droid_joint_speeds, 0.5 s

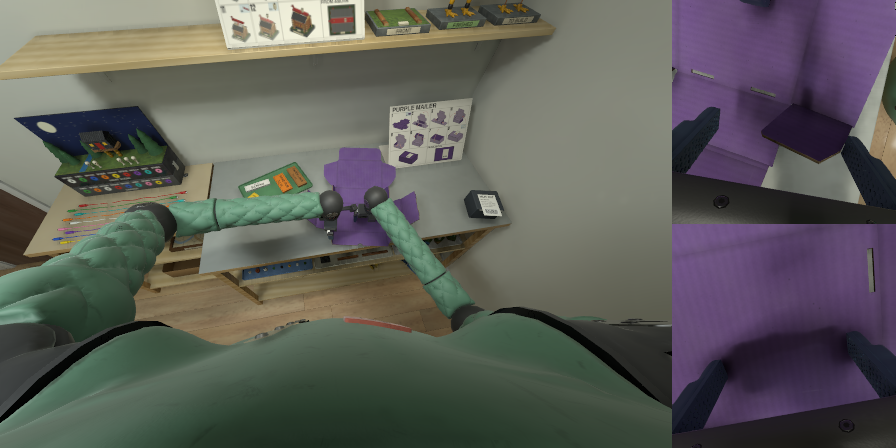R joints 9 19 -27 99 16 -89 30, 667 -169 16, 18 0 -98, -1 -100 0, 108. L joints 50 30 -89 107 38 -79 -12, 609 -2 83, 21 -1 -98, -97 7 -21, 110. Torso joints 945. Base. Camera 125 -3 888, 51 -2 -86, -3 -100 0

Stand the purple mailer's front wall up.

[0.00, 0.00, 0.00, 0.00, 0.00, 0.00, 0.00, 0.00, 0.09, -0.03, 0.01, -0.07, -0.07, 0.04, -0.02, 0.21, 0.000, 0.000, 0.000, 0.000]
